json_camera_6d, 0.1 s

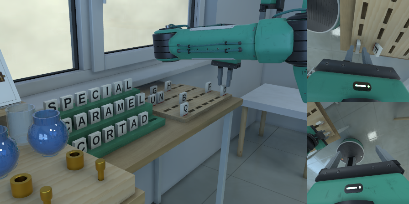R 499 -326 1316, -2 95 32, 78 -19 60, 110. L 299 -80 1292, -2 95 32, -79 -21 58, 27. Base. Camera 369, 2 -95 -32
{"right": {"position": [0.499, -0.326, 1.316], "rotation": [-0.629, -0.259, 0.733, 0.777, -0.187, 0.601], "gripper": 0.110}, "left": {"position": [0.299, -0.080, 1.292], "rotation": [-0.615, 0.242, -0.750, -0.788, -0.213, 0.578], "gripper": 0.027}, "base": [0.000, 0.000, 0.000]}

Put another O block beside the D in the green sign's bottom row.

{"right": {"position": [0.498, -0.326, 1.316], "rotation": [-0.629, -0.258, 0.733, 0.777, -0.188, 0.601], "gripper": 0.110}, "left": {"position": [0.298, -0.065, 1.298], "rotation": [-0.610, 0.244, -0.754, -0.792, -0.211, 0.573], "gripper": 0.024}, "base": [0.000, 0.000, 0.000]}
